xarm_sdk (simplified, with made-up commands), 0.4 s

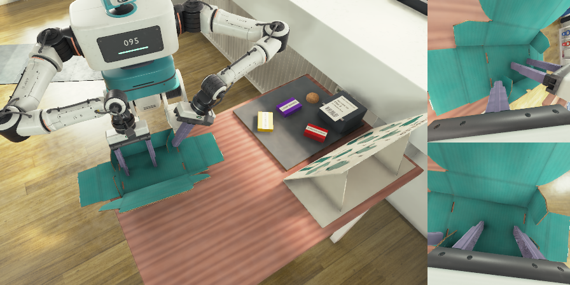R 434 -88 757, 27 1 -96, 3 -100 0, 85. L 393 51 783, 0 -57 -82, 2 -82 57, 0. Base. Camera 1029 -5 1608, -57 18 -80, 33 94 -3
right.set_servo_cartesian([434.5, -88.2, 757.5, 180.0, -15.8, 1.9])
right.set_gripper_position(565)
left.set_servo_cartesian([393.0, 51.5, 783.2, 145.1, 0.6, 1.0])
left.set_gripper_position(0)
base.move(0.0, 0.0, 0.0)

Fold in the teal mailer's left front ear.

right.set_servo_cartesian([433.4, -88.9, 748.5, 179.9, -15.3, 2.0])
right.set_gripper_position(566)
left.set_servo_cartesian([375.5, 15.9, 769.5, 145.0, 0.3, 1.4])
base.move(-0.2, 0.0, 0.0)
